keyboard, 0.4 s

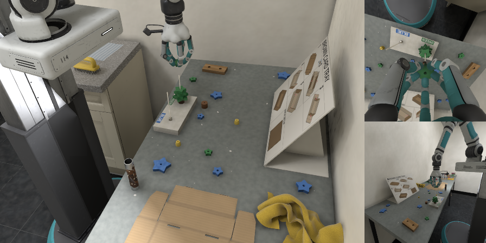R -56 557 1023, 0 100 0, 84 0 55, 24, tips 0 -20 146, 19 -6 146, 12 16 146, -12 16 146, -19 -6 146. Base. Camera 1568, -5 64 77, 100 7 0

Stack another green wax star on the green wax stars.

> a1 f16 x15
